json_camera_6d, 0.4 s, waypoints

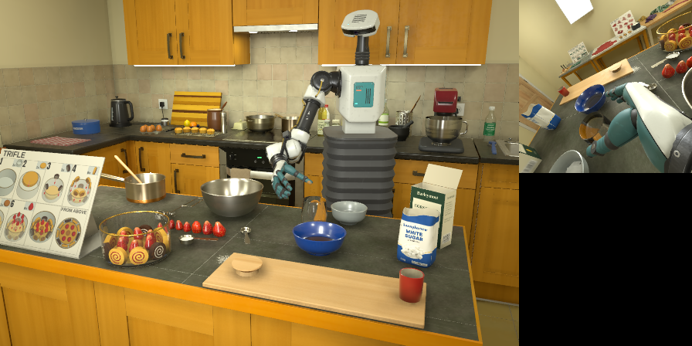R 132 42 1499, 69 54 -48, -66 20 -72, 96, tips 15 -12 123, 21 105 124, 4 106 125, -12 107 122, -28 104 102. Base. Camera 557, -1 -97 -25
{"arm": {"position": [0.132, 0.042, 1.499], "rotation": [0.294, -0.817, -0.496, -0.663, 0.199, -0.722], "gripper": 0.096, "thumb": [0.015, -0.012, 0.123], "index": [0.021, 0.105, 0.124], "middle": [0.004, 0.106, 0.125], "ring": [-0.012, 0.107, 0.122], "little": [-0.028, 0.104, 0.102]}, "base": [0.000, 0.000, 0.000]}

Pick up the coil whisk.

{"arm": {"position": [0.131, 0.042, 1.499], "rotation": [0.295, -0.818, -0.495, -0.663, 0.198, -0.722], "gripper": 0.071, "thumb": [0.015, -0.012, 0.123], "index": [0.015, 0.106, 0.123], "middle": [0.006, 0.043, 0.079], "ring": [-0.010, 0.040, 0.070], "little": [-0.021, 0.037, 0.073]}, "base": [0.000, 0.000, 0.000]}
